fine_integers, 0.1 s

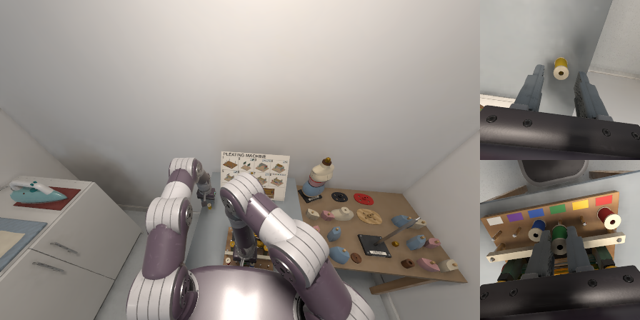R 233 9 87, 0 0 -100, 0 100 0, 21. L 517 245 68, -1 0 -100, 0 100 0, 43. Base. Camera 25 10 916, 72 7 -69, 10 -100 0
23334,945,8715,48,31399,55,2136,51694,24532,6780,-64,-31351,63,4338,0,0,0

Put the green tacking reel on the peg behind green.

23333,924,8150,49,31398,66,996,51693,24538,6780,-63,-31349,66,4338,-3,0,0
